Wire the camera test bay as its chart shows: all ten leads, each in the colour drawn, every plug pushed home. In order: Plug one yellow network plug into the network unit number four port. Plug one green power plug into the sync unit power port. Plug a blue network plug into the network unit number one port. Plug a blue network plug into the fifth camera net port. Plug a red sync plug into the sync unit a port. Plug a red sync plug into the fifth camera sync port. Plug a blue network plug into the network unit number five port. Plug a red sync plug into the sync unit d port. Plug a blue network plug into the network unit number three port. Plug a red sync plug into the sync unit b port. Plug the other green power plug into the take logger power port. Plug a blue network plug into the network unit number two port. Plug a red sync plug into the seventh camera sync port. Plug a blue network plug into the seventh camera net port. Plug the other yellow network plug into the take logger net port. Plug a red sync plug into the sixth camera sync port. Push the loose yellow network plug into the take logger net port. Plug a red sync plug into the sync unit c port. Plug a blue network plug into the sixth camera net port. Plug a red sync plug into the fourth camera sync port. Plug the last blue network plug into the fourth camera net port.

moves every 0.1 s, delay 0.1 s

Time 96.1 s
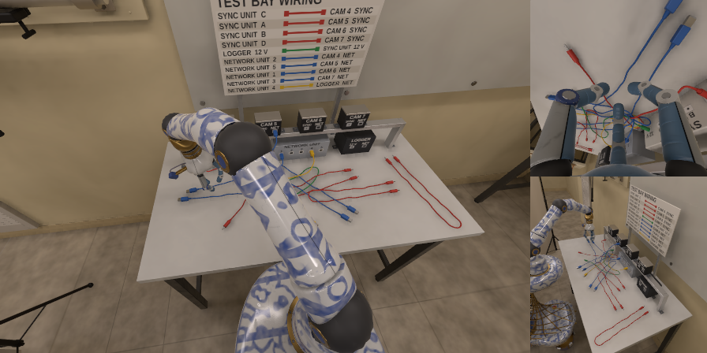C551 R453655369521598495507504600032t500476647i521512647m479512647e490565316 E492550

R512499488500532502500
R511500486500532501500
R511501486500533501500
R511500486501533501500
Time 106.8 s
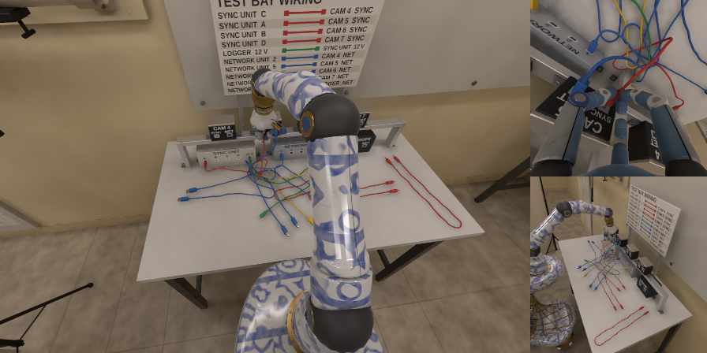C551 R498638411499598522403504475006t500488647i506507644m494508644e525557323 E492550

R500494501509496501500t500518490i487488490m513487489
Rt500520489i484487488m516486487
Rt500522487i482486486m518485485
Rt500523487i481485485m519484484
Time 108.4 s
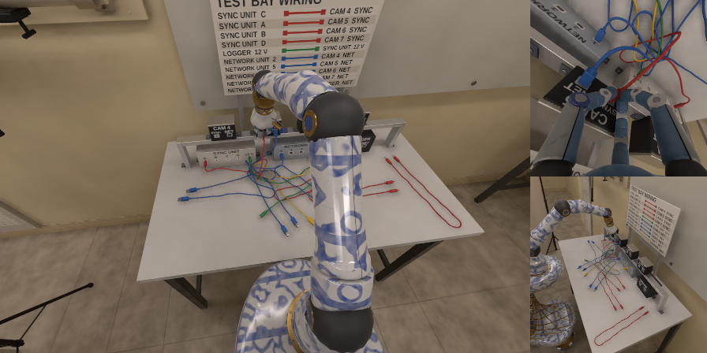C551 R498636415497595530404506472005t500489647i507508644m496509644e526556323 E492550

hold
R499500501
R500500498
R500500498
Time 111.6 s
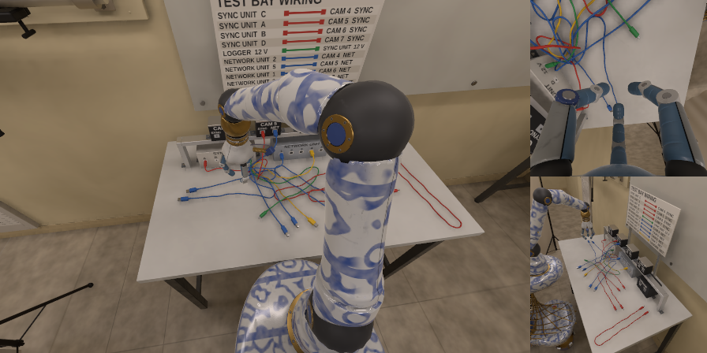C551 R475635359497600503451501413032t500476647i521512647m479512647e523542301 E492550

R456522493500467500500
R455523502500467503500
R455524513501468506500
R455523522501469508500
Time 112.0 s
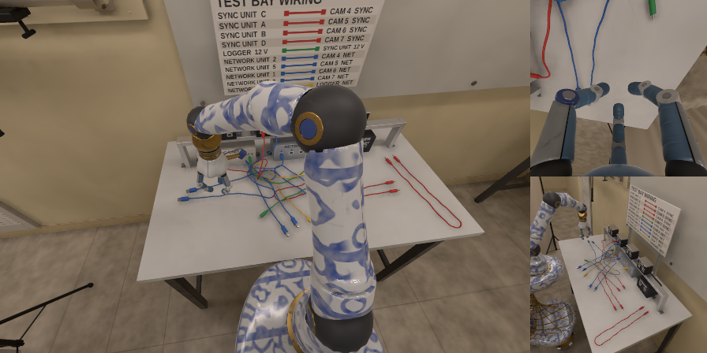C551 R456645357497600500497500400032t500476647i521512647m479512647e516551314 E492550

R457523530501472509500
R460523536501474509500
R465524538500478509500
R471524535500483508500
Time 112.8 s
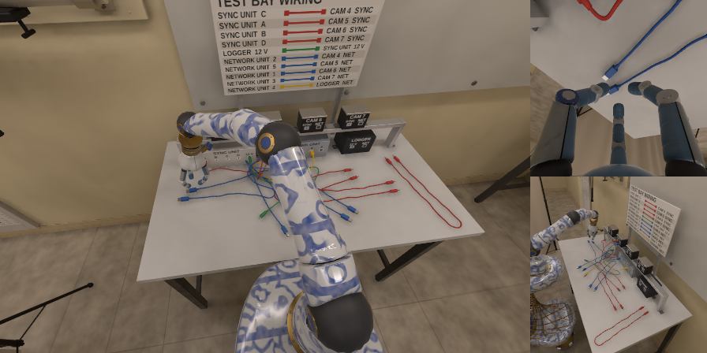C551 R430664379480598492550503414032t500476647i521512647m479512647e504583336 E492550

R499506501
hold
hold
hold
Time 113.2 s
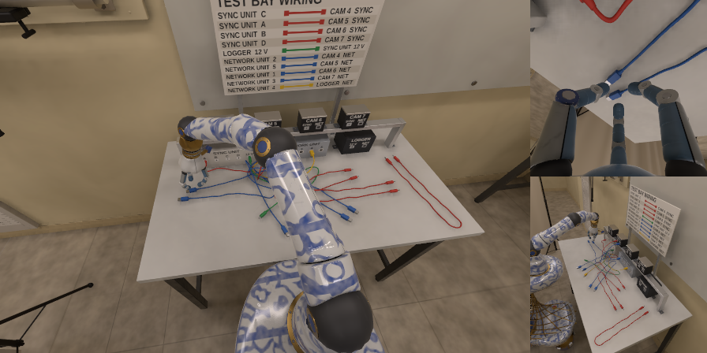C551 R430666380480598493550504413032t500476647i521512647m479512647e504583336 E492550

R499509501501501500500
R498519501501502500500
R497523501500502499500
R497519501500502499500
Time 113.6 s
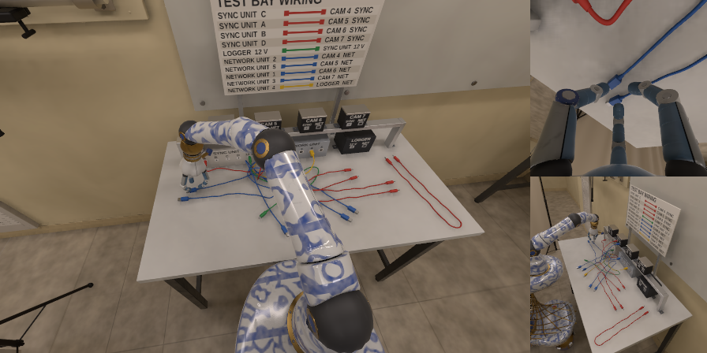C551 R429671380480598494548504413032t500476647i521512647m479512647e503585337 E492550

R498514500
R499510500
R499507499
R499505500t500503500i497499500m503498500
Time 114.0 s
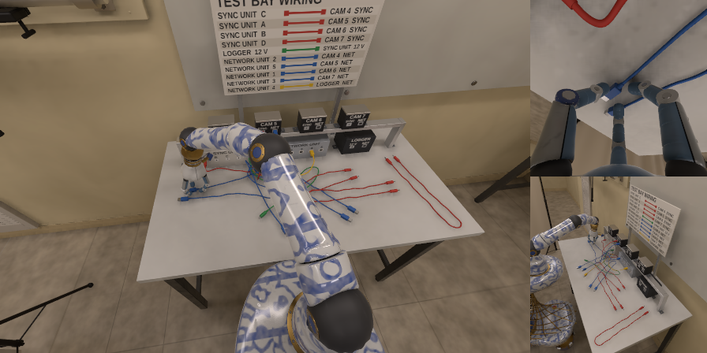C551 R428677380481598494547504412032t500476647i521512647m479512647e501589337 E492550

R499503500t500505500i495497500m505497500
R499504500t500505500
R500504500t500505500i497498501m505497500
R500505500t500505500i497498501m505497500
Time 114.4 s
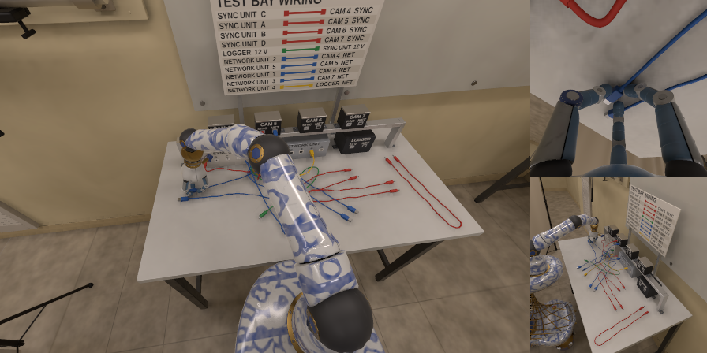C551 R428678380481598494547504412020t500481647i514509645m484509647e500590338 E492550

R500505500t500501500m505497500
R499506499i498498501m501500499
R499506499t500505498i499499500m505496497
Rt500512495i493495496m512493493
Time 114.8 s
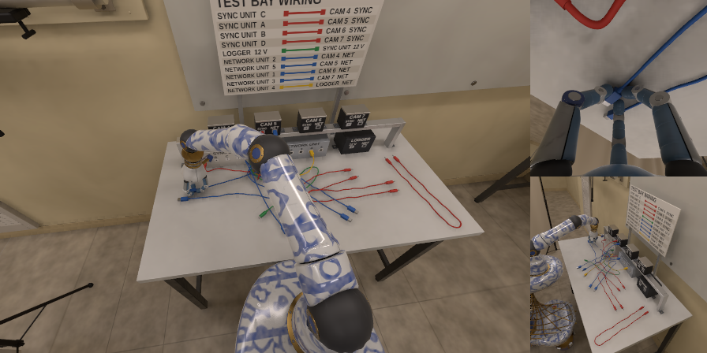C551 R428679381481598494547504412016t500482647i511507645m487508647e500590338 E492550

Rt500517492i487492492m518489489
Rt500518492i486490491m518489489
Rt500517492
hold
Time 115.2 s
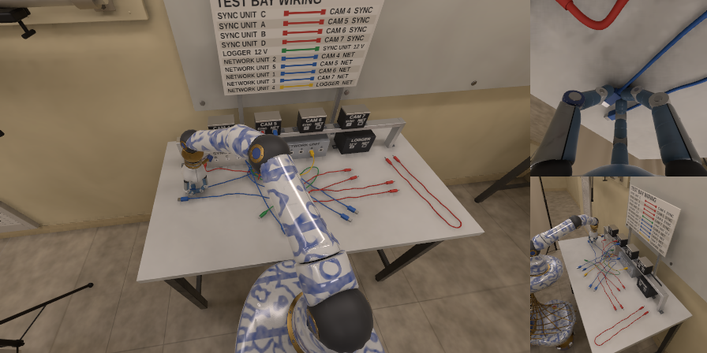C551 R428679381480598495547505412009t500484646i509507644m495508644e500590338 E492550

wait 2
R500503498t500521489i482488487m516485487
R500502498t500522488i481487486m517485485
R500501499
R500499499
R500489499
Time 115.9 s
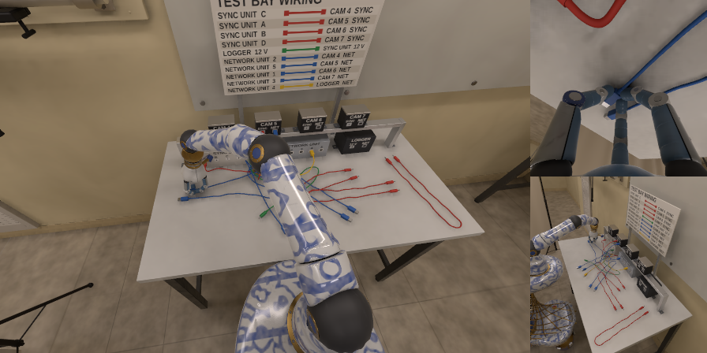C551 R428679380480598494547504412009t500484646i508507644m495508644e501590338 E492550

R501477498500501500500t500520490i484489488m515486488
R507473494500502499500t500516492i488491492m510488492
R514476489500504498500
R523481481500507497500
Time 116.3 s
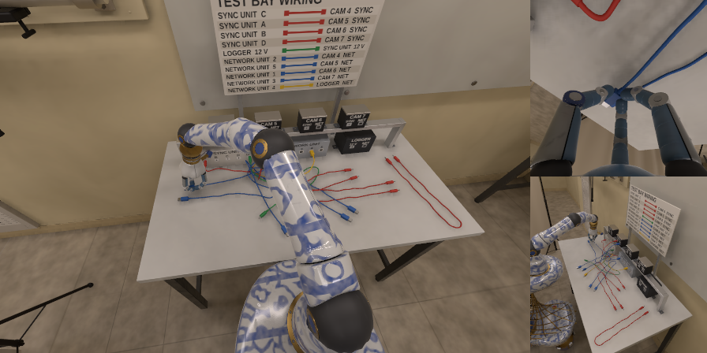C551 R430670379481598495545504411009t500484646i508507644m495508644e502584336 E492550

R531485473500509496500t500519491i485489490m513487489
R539489469500512495500t500521489i483488487m515486487
R543492468500513494500t500523488i481487486m518484485
R546493470500514494500
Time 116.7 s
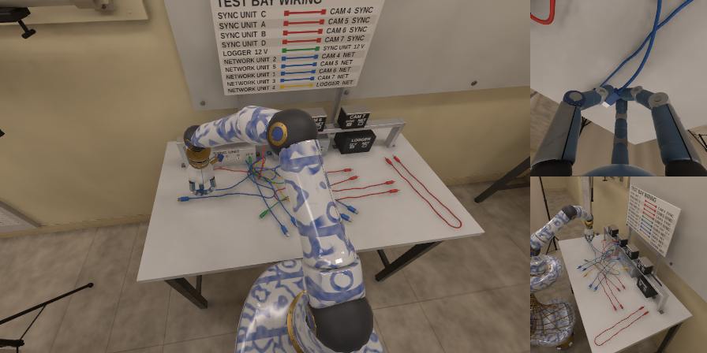C551 R443665367486599499532503405009t500484647i508507644m495508644e511568330 E492550

R548493472499515494500
R551494477499517493500
R553495481499517493500
R553495485498517494500
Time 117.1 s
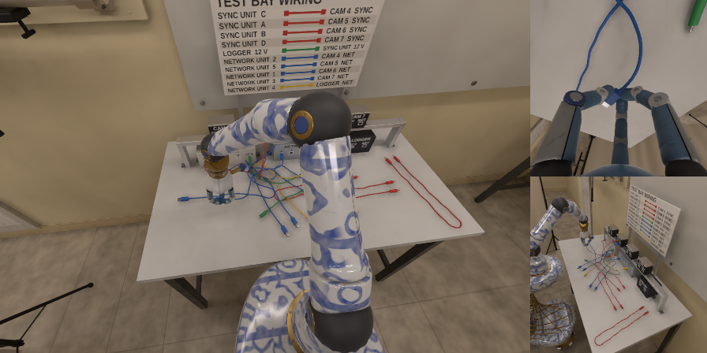C551 R466662356495600502507502400009t500484647i508507644m495509644e521551315 E492550

R555495488498518495500
R555496493498519496500
R556497496498519496500
R556497501498519497500
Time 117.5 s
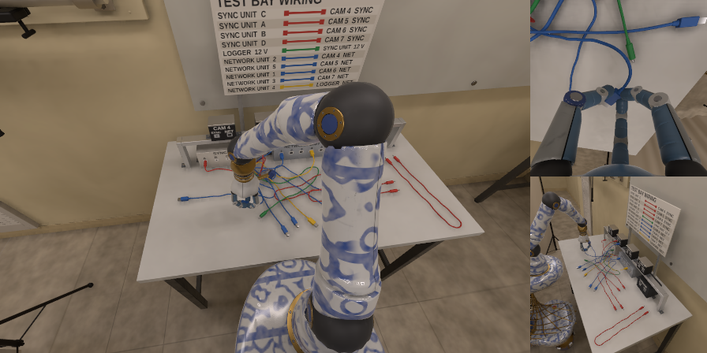C551 R489661352501600500481500402009t500484647i508507644m495509644e529544306 E492550

R556498504499519499500
R556499509500519500500t500520489i483488488m515485487
R555499512500519500500t500516492i487491492m511488491
R554500517501519501500
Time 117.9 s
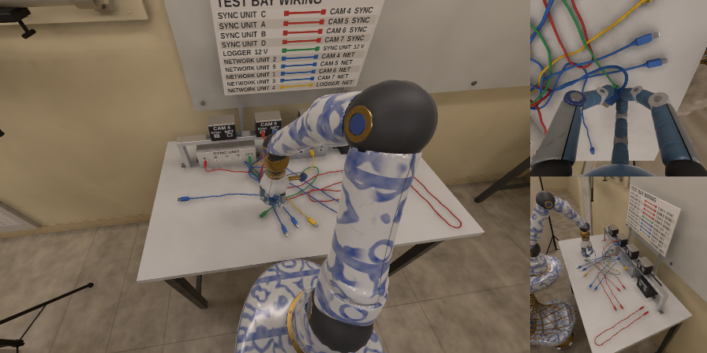C551 R510660354500600499458499409009t500484647i508507644m495509644e534542302 E492550

R553501520502519502500
R552501524503519502500i487490491
R550502527504518502500
R548503530505518503500t500518491i486490490m512487490
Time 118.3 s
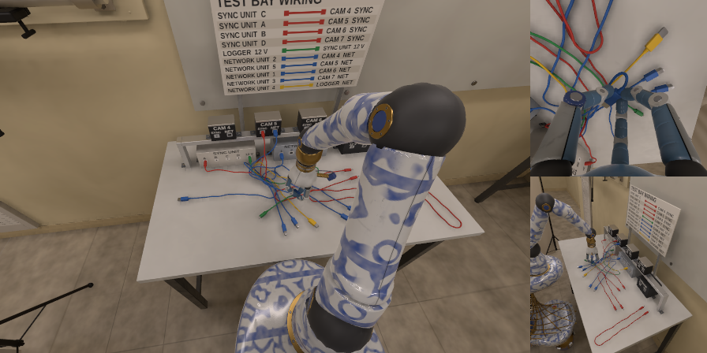C551 R531660362497600503435500424009t500484647i509507644m495509644e543542302 E492550

R547503532506517503500t500520490i483488488m515486488
R544503535507517502500t500522488i481487486m517484486
R541504538507516502500t500523487i480486485m518484485
R538505541507515502500
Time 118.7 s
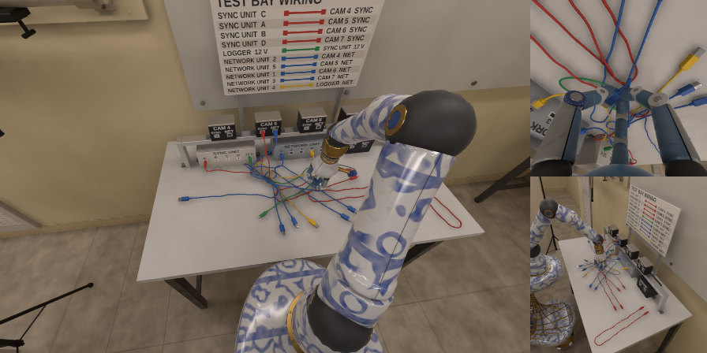C551 R552662378494599513416502445008t500484647i508507644m495509644e554548308 E492550

R535506543507514501500
R530506545507512501500
R525507545506511500500
R519509542505509500500
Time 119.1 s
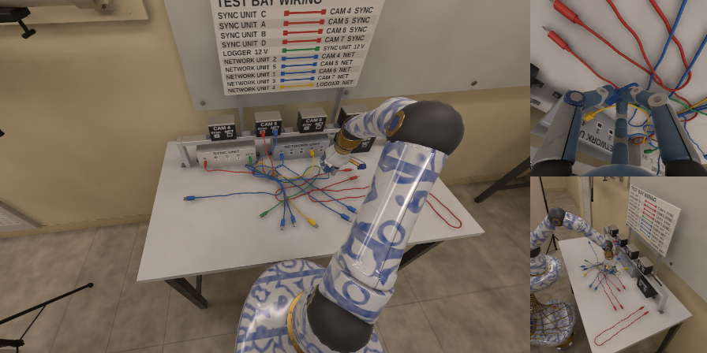C551 R566665396495597522408504462008t500484647i507507644m495509644e559558317 E492550

R512511538504506500500
R504511532
R499510526502501499500
R497507518
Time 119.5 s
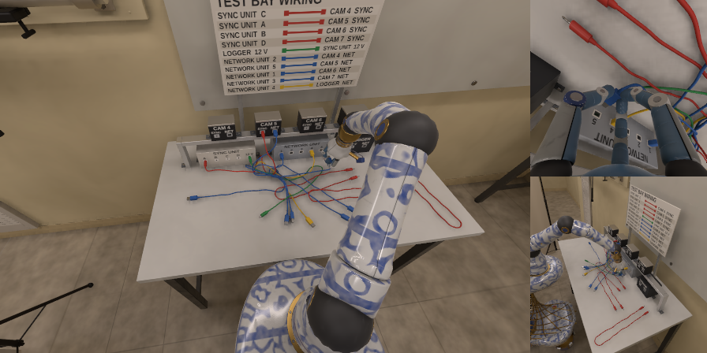C551 R569669410496597525406504467008t500484647i507507644m495509644e560568325 E492550

R498505511
hold
hold
hold
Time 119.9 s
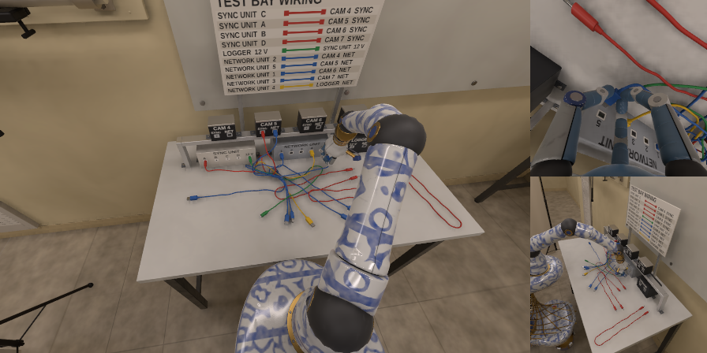C551 R568671413497597525406505467008t500484647i507507644m495509644e560570327 E492550

hold
R496498504498500500500
R493497507496499500500
R491496509495499499500
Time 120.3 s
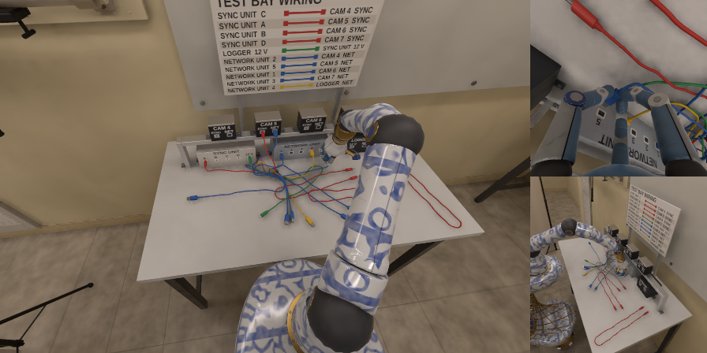C551 R567670414496597523406504467008t500484647i507507644m495509644e559571329 E492550

R492496509496499499500t500517491i487490491m512487490
R494497508t500517492i488490492m511488491
R497500506499500500500
R499501506i488490491
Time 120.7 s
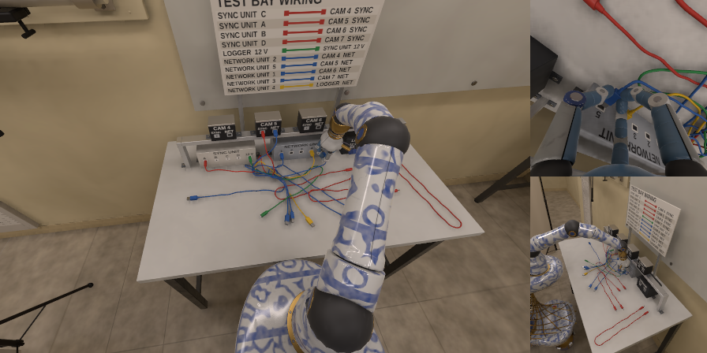C551 R565669417497598519406504466009t500484647i508507644m495509644e557574332 E492550

R499501506
R498501505
R498501504501500500500
R499500504506500500500
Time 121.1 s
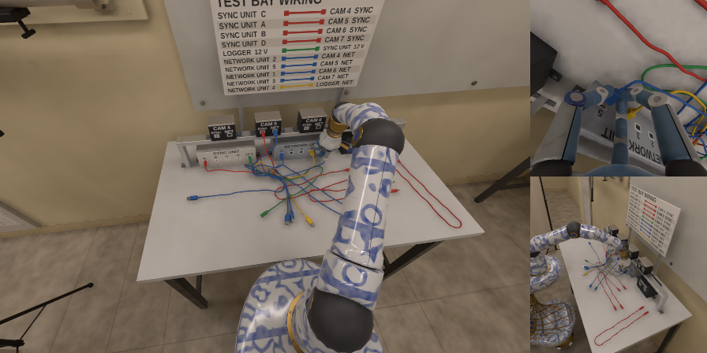C551 R564669419497598519406503466009t500484647i508507644m495509644e556576333 E492550

R500498503511500501500
R500497501509500501500
Rt500519490i485488489m514486489
Rt500522488i483487487m516485486
